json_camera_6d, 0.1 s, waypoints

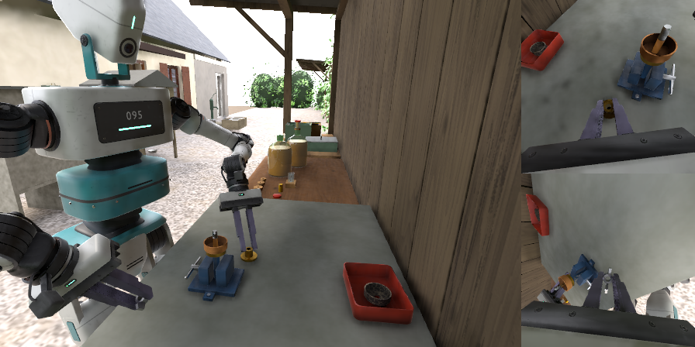R -237 242 546, 41 59 70, -80 60 -4, 22. L -35 213 815, 19 93 -31, -95 10 -30, 22. Base. Camera 473, 0 -96 -28
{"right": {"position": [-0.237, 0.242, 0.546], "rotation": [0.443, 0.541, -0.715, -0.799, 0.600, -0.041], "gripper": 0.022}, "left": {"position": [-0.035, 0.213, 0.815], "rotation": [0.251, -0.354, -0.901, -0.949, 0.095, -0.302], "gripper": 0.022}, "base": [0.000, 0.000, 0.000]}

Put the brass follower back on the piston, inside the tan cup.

{"right": {"position": [-0.237, 0.242, 0.546], "rotation": [0.442, 0.539, -0.717, -0.801, 0.596, -0.045], "gripper": 0.000}, "left": {"position": [-0.045, 0.156, 0.783], "rotation": [0.259, -0.351, -0.900, -0.947, 0.093, -0.308], "gripper": 0.012}, "base": [0.000, 0.000, 0.000]}
